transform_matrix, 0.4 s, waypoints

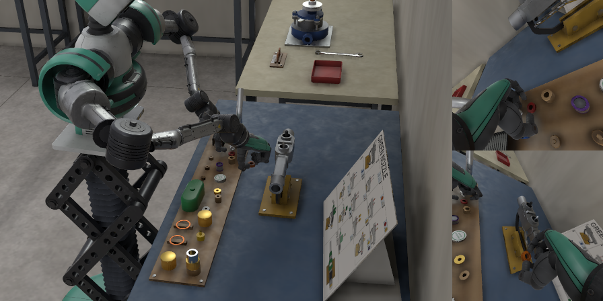R 453 -52 950, 1 2 -100, 65 76 2, 9, tips 18 29 106, 18 62 108, 7 44 68, -10 41 60, -21 41 54. L 329 231 817, 2 1 -100, -97 -26 -3, 19, tips 17 -23 107, 17 -71 108, 6 -44 74, -10 -41 66, -22 -39 60. Base. Camera 731 -1568 1969, -19 83 -53, 98 21 -3
right matrix: -0.760 0.650 0.014 0.453 0.650 0.760 0.018 -0.052 0.001 0.022 -1.000 0.950; gripper: 0.009; thumb: 0.018 0.029 0.106; index: 0.018 0.062 0.108; middle: 0.007 0.044 0.068; ring: -0.010 0.041 0.060; little: -0.021 0.041 0.054
left matrix: 0.260 -0.965 0.023 0.329 -0.966 -0.259 0.012 0.231 -0.006 -0.025 -1.000 0.817; gripper: 0.019; thumb: 0.017 -0.023 0.107; index: 0.017 -0.071 0.108; middle: 0.006 -0.044 0.074; ring: -0.010 -0.041 0.066; little: -0.022 -0.039 0.060
base: 0.000 0.000 0.000

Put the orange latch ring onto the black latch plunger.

right matrix: -0.710 0.704 0.020 0.494 0.704 0.709 0.025 0.043 0.003 0.031 -0.999 0.984; gripper: 0.000; thumb: 0.017 0.031 0.105; index: 0.018 0.057 0.106; middle: 0.007 0.044 0.066; ring: -0.011 0.042 0.059; little: -0.021 0.041 0.053
left matrix: 0.259 -0.966 0.022 0.328 -0.966 -0.259 0.011 0.230 -0.005 -0.025 -1.000 0.817; little: -0.021 -0.039 0.059
